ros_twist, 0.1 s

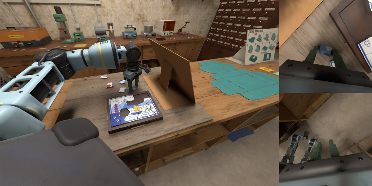R 414 -230 103, 0 0 -100, 50 -87 0, 25. L 559 367 31, 1 1 -100, -100 -6 -1, 50. Base. Head 38 41. Camera 213 52 386, 59 46 -66, 61 -79 0

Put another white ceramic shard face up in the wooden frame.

right_twist: {linear: {x: 0.000, y: 0.000, z: 0.000}, angular: {x: 0.00, y: 0.00, z: 0.00}}
right_gripper: {position: 0.025}
left_twist: {linear: {x: 0.002, y: -0.001, z: -0.004}, angular: {x: 0.00, y: 0.00, z: 0.00}}
left_gripper: {position: 0.010}
cmd_vel: {linear: {x: 0.000, y: 0.000}, angular: {z: 0.00}}
head: {pan: 0.00, tilt: 0.00}
